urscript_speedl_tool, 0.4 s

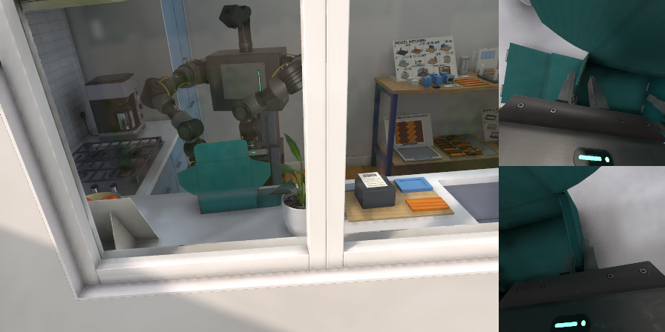R -263 747 1281, 2 94 -34, -100 0 -5, 8. L -38 679 1283, 1 88 -47, -100 -2 -5, 25. Base. Camera 779, -4 43 90, 100 9 0

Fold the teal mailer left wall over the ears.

speedl(in_tool([0.000, 0.000, 0.000, 0.00, 0.00, 0.00]), a=5) # right
rq_move(246) # right
speedl(in_tool([-0.021, -0.204, -0.060, -0.59, -0.30, -0.26]), a=5) # left
rq_move(255) # left
set_base([0.000, 0.000, 0.000])
